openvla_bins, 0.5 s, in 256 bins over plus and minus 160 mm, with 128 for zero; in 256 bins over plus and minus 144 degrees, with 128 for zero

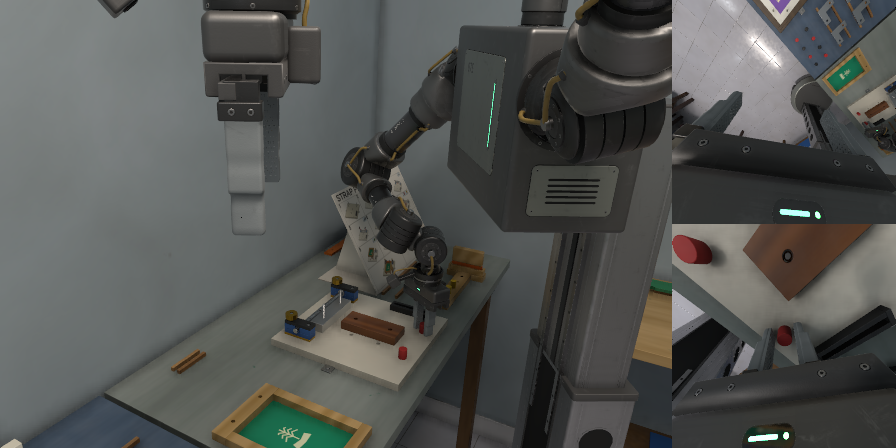R 205 242 1255, -2 93 36, -50 -32 81, 28. L -57 -27 394, -2 93 36, -2 -36 93, 110. Base. Camera 703, 2 -93 -36

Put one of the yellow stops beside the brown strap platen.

128 116 124 128 128 128 64 128 128 128 128 128 128 255 128 128 128
